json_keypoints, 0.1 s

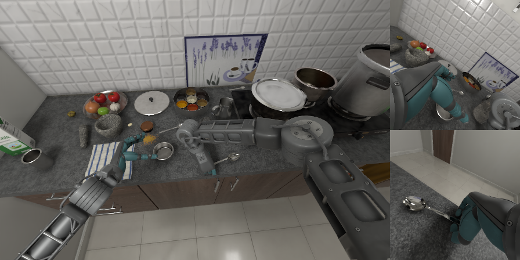R 498 -188 1, 16 -31 -94, -99 -3 -16, 13, tips 17 27 106, 17 67 108, 6 43 74, -10 40 66. L 576 46 169, 25 -89 -38, -96 -28 0, 96, tips 15 9 124, 21 -102 126, 4 -103 125, -12 -104 122. Base. Camera 231 -24 657, 58 -19 -79, -32 -95 0
{"right": {"points": [478.4, -150.8, 113.6, 514.3, -187.2, 3.8, 481.9, -188.1, -1.6], "thumb": [17.2, 27.2, 106.3], "index": [17.3, 66.7, 107.6], "middle": [6.2, 43.4, 74.3], "ring": [-9.7, 40.3, 65.9]}, "left": {"points": [545.4, 153.0, 214.7, 520.2, 30.3, 169.1, 631.7, 62.4, 168.6], "thumb": [15.1, 9.4, 123.9], "index": [21.1, -101.9, 125.5], "middle": [4.0, -103.1, 125.5], "ring": [-12.5, -103.8, 121.6]}, "base": [0.0, 0.0, 0.000]}

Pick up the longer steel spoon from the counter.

{"right": {"points": [478.4, -150.9, 107.6, 514.4, -187.2, -2.2, 481.8, -188.1, -7.6], "thumb": [17.3, 26.9, 106.4], "index": [16.9, 66.8, 107.6], "middle": [6.2, 43.2, 74.3], "ring": [-9.7, 40.3, 66.0]}, "left": {"points": [545.4, 152.8, 214.7, 520.2, 30.1, 169.2, 631.6, 62.2, 168.7], "thumb": [15.2, 9.6, 124.1], "index": [21.1, -103.3, 125.4], "middle": [4.0, -103.0, 125.5], "ring": [-12.6, -103.9, 121.6]}, "base": [0.0, -0.1, 0.000]}
